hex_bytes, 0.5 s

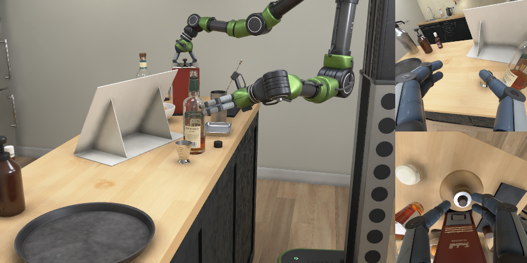R -65 396 2402, 5 100 1, 99 -5 13, 38, tips 0 -28 146, 12 27 147, -12 27 147. L 29 364 1431, -94 33 9, 18 26 95, 68, tips 0 43 145, 12 -42 147, -12 -42 146. Base. Camera 1491, 0 29 96, 100 1 0

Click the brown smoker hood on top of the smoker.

680AD16AB86D7AA78C7A78007C380080083D80180083D800800800800800800800765800800800800800800800800800800800800
